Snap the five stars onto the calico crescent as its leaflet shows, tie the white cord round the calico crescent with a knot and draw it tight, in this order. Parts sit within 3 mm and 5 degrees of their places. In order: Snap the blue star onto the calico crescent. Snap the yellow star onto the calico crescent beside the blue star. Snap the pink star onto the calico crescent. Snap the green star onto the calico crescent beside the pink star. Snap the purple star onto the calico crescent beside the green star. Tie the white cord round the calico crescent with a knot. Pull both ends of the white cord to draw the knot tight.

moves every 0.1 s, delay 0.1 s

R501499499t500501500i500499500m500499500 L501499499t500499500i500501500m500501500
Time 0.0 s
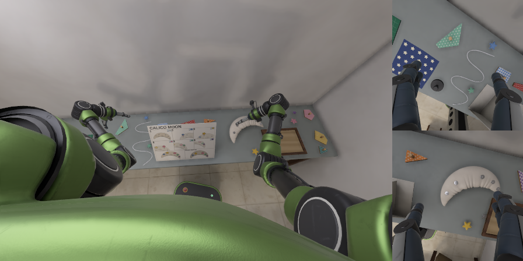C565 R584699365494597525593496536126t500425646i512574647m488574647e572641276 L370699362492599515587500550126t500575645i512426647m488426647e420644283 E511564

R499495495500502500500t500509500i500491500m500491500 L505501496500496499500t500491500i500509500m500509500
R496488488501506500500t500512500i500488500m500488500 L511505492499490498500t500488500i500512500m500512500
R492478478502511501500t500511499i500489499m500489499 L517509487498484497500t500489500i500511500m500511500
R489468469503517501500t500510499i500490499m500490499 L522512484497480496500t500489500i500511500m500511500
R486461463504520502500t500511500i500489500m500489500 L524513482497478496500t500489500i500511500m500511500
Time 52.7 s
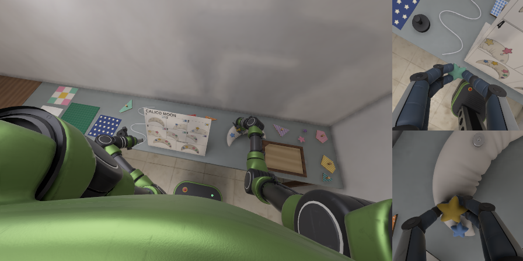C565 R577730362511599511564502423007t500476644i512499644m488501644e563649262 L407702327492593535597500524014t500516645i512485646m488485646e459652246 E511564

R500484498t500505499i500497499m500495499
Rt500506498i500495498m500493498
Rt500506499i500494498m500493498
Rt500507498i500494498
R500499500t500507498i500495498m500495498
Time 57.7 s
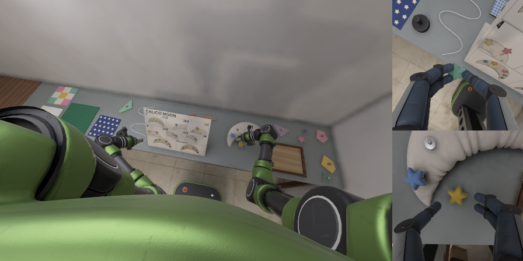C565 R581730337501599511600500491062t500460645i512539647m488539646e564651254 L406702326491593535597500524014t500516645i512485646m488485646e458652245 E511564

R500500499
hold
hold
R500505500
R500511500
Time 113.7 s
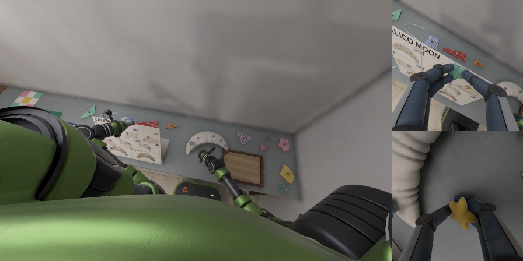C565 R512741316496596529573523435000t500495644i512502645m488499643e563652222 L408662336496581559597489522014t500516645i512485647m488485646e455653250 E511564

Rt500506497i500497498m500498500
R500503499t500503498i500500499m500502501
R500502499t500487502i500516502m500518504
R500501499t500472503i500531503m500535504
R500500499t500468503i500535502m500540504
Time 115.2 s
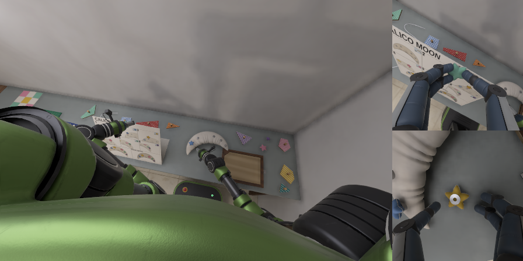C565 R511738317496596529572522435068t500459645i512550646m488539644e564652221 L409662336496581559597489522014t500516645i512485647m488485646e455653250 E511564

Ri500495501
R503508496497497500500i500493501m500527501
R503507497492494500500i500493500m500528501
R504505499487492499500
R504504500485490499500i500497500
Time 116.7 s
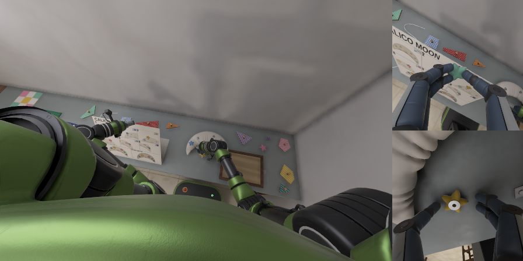C565 R513740319496600492585500447065t500459645i512540646m488541646e555653237 L408662336496581559597489522014t500516645i512485647m488485646e455653249 E511564

hold
Rt500505500i500495500m500495500
hold
Rt500505500m500495500
Rt500505500i500495500m500495500
Rt500505500m500495500
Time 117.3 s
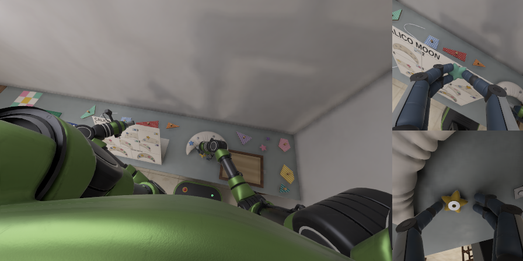C565 R513740319496600493585500448056t500464645i512538646m488536647e555653237 L408662336496581559597489522014t500516645i512485647m488485646e455653250 E511564

Rt500505500i500495500m500495500
Rt500505500m500495500
Rt500505500i500495500m500495500
Rt500505500m500495500
Rt500505500i500500501m500495500
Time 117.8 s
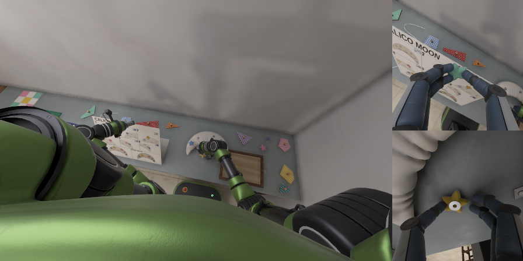C565 R513740319496600493585500448044t500471645i512536646m488528647e555653237 L408662336496581559597489522014t500516645i512485647m488485646e455653250 E511564

Rt500505500m500495500
Rt500505500m500495500
Rt500505500i500501500m500495500
Rt500505500m500495500
Rt500505500m500495500
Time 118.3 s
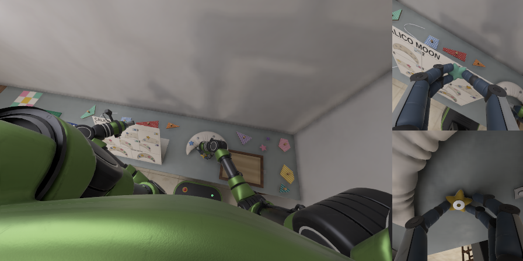C565 R513740319496600493585500448033t500479645i512536646m488521647e555653237 L408662336496581559597489522014t500516645i512485647m488485646e455653250 E511564

Rt500502499i500498500m500498499
Rt500505498i500495500m500495498
hold
Ri500494500
Rm500494499
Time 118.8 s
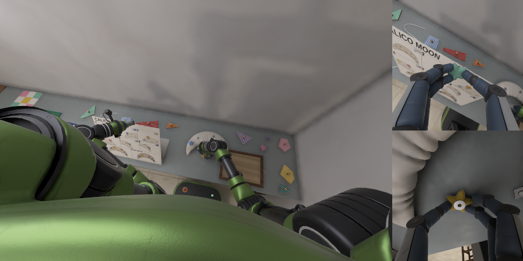C565 R513740319496600493585500448030t500481645i512535646m488521647e555653237 L408662336496581559597489522014t500516645i512485647m488485646e455653250 E511564

Ri500496500
Rm500494498
Rt500504499m500493498
hold
hold
R500500498 Li500514494m500511496
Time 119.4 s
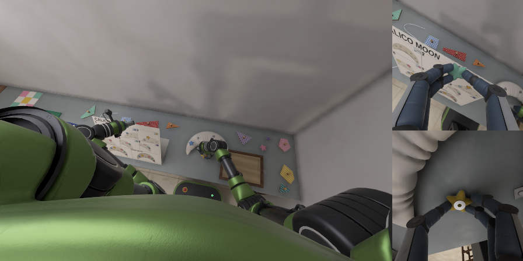C565 R513740319496600493585500448029t500481645i512533646m488521647e555653237 L408662336496581559597489522014t500516645i512485647m488485646e455653250 E511564

hold
R500499499
R500499499
R500498499
hold
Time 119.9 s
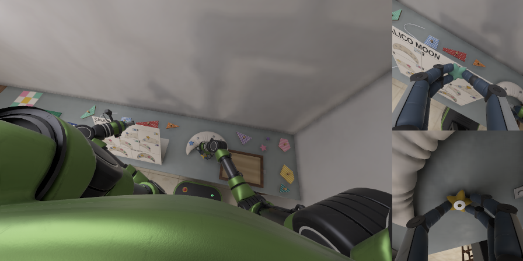C565 R513740319496600493585500448028t500481645i512531646m488521647e555653237 L408662336496581559597489522014t500516645i512485646m488485646e455653249 E511564

Rt500505499i500499500
hold
hold
R500490499i500499500m500493498
R500481499501499500500
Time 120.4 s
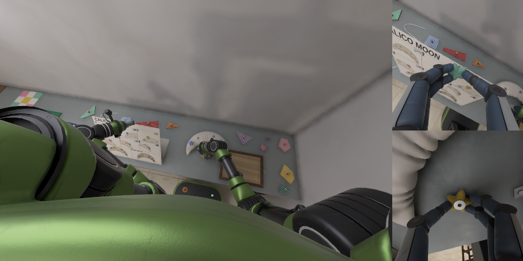C565 R513740319496600493585500448027t500481645i512531646m488521647e555653237 L408662336496581559597489522014t500516645i512485646m488485646e455653249 E511564

R498477499505495500500
R496480498509489499500
R494487497513485498500
R493493498514483498500
R493497498515482498500
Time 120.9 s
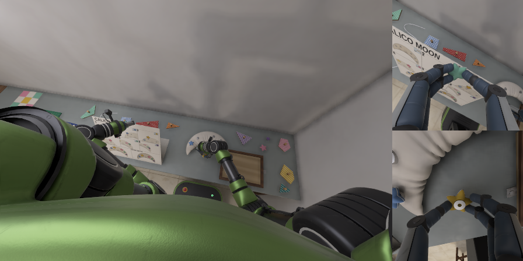C565 R511733319497600502591503458027t500481645i512531646m488521647e557653233 L408662336496581559597489522014t500516645i512485646m488485646e455653249 E511564

R493499498516481499500
R493499498516481499500i500499500
R493499498516481499500
R494499498516482499500
R494500498516482498500
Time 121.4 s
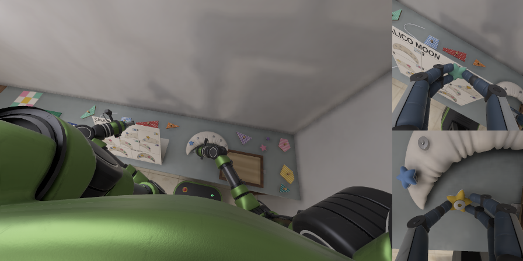C565 R508732319496597523599508485027t500481645i512530646m488521647e559653227 L408662336496581559597489522014t500516645i512485646m488485646e455653249 E511564

R494500497516481498500
R493500497516481499500
R494500497516481500500
R494500496516482500500
R494500496517482501500
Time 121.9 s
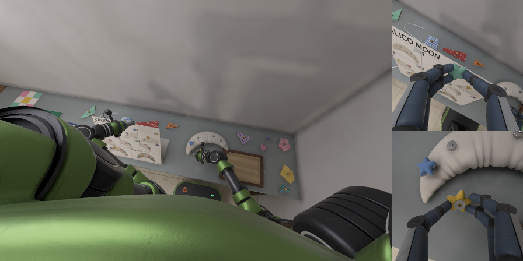C565 R505732318489590543599506513027t500481645i512530646m488521647e561652223 L408662336496581559597489522014t500516645i512485646m488485646e455653250 E511564

R494500495517482502500
R494500494517482504500
R495501493517482505500
R495501493517483506500
R495501492517483507500
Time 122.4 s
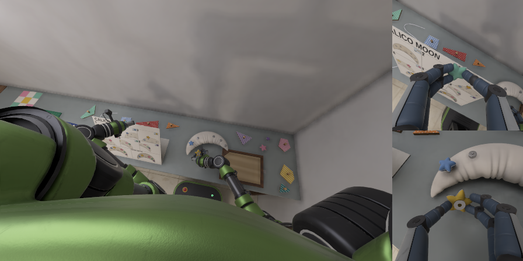C565 R503732317473577558592504538027t500481645i512530646m488521647e562652219 L408662336496581559597489522014t500516645i512485646m488485646e455653250 E511564

R494501491516484508500
R494501491516484509500
R494501490516484510500
R494501490517485511500
R493502487518488511500
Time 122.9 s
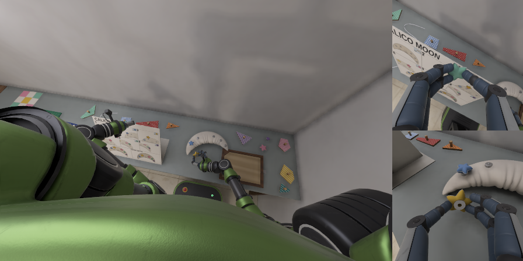C565 R500732314451558565581503559027t500481645i512530646m488521647e560652219 L408662336496581559597489522014t500516645i512485646m488485646e455653250 E511564

R491502484518492511500
R489503480517499511500
R488504479516506510500
R487505478514512509500
R488506478513516508500
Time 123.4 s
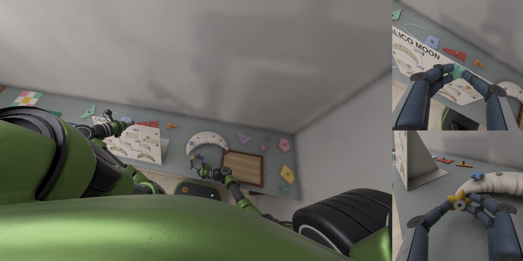C565 R495733307441533573578500563027t500481645i512530646m488521647e560652221 L408662336496581559597489522014t500516645i512485646m488485646e455653250 E511564

R490507478511516507500
R492508480509516506500
R496506486506511504500m500492498
hold
hold
